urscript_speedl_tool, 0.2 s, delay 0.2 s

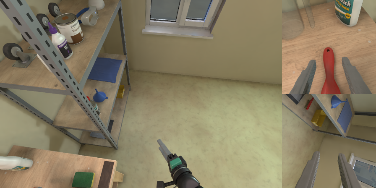R 89 638 139, -33 56 76, -22 -83 51, 34. L -472 753 -54, -69 69 24, 33 0 94, 49. Base. Camera 1709, 0 84 55, 100 0 0

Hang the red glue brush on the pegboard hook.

speedl(in_tool([0.000, 0.000, 0.000, 0.00, 0.00, 0.00]), a=5) # right
rq_move(147) # right
speedl(in_tool([-0.023, -0.005, 0.084, 0.00, 0.06, -0.01]), a=5) # left
rq_move(105) # left
set_base([0.000, 0.000, 0.00])
